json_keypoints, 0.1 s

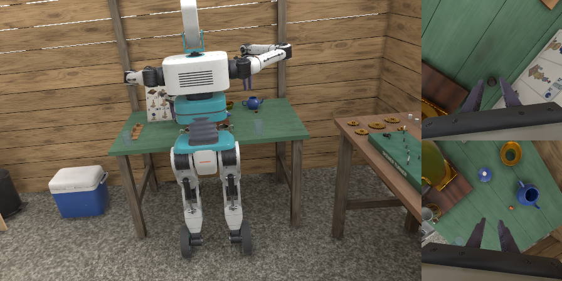R 461 -300 958, 0 0 -100, 68 -74 0, 35. L 491 215 781, 0 0 -100, 71 71 0, 44. Base. Camera -1606 -115 1619, 89 4 -45, 0 -100 -10
{"right": {"points": [461.2, -300.4, 1078.3, 442.6, -280.2, 958.3, 479.5, -320.4, 958.2]}, "left": {"points": [491.6, 214.4, 901.1, 513.8, 237.4, 781.1, 468.7, 192.4, 781.1]}, "base": [0.0, 0.0, 0.000]}

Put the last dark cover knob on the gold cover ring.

{"right": {"points": [461.2, -300.3, 1078.0, 442.5, -280.1, 958.1, 479.4, -320.3, 958.0]}, "left": {"points": [491.2, 214.6, 887.3, 513.8, 237.7, 767.3, 468.3, 192.3, 767.2]}, "base": [-0.2, 0.0, 0.000]}
